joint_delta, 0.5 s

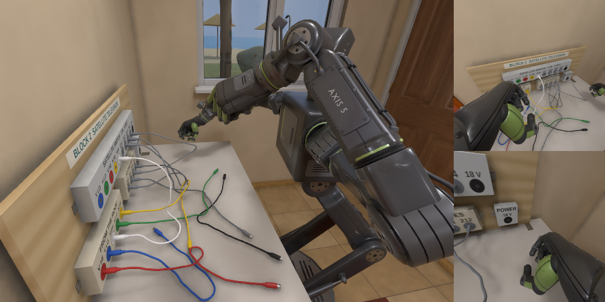R joints 63 73 -67 121 46 -60 97, 503 -274 109, 25 43 -87, 86 -51 -1, 10, tips 18 29 106, 17 65 108, 6 43 74, -10 40 66, -22 39 59. L joints 130 82 -73 124 114 -85 71, 321 235 410, 5 -57 -82, -100 -10 0, 10, tips 17 -29 107, 18 -65 108, 6 -44 74, -10 -40 66, -21 -39 60. Torso joints 376. Base. Camera 348 748 574, -4 -89 -45, -100 3 3

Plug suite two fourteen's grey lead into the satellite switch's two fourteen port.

R500500500500499501500499t500500500i500500500m500500499r500500500l500500500 L501499500501500500502499t500500500i500500500m500500500r500500499l500500500 B455560652
